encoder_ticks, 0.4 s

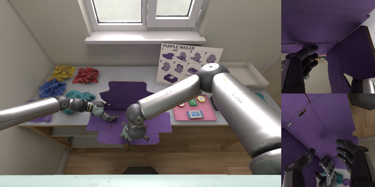R joints 79 5 -114 114 -64 -45 39, 388 66 817, 37 21 -90, -86 45 -25, 56, tips 0 -44 145, 23 30 147, 0 30 147, -23 31 147. L joints 56 57 -94 88 -22 29 -59, 510 163 800, 14 -82 -56, 99 7 13, 54, tips 0 37 145, 23 -35 147, 0 -35 147, -23 -35 147. Torso joints 760. Base. Head 0 52. Camera 125 1 1480, 62 0 -79, 0 -100 0
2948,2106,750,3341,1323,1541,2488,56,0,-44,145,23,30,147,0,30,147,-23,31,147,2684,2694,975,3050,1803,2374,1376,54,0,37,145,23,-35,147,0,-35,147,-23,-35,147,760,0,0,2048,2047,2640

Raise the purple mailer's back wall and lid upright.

2969,2105,649,3424,1491,1400,2291,39,0,-31,145,23,26,147,0,25,146,-23,26,147,2667,2687,969,3037,1824,2364,1355,53,0,36,145,23,-43,150,0,-35,147,-23,-35,147,759,0,0,2048,2046,2639
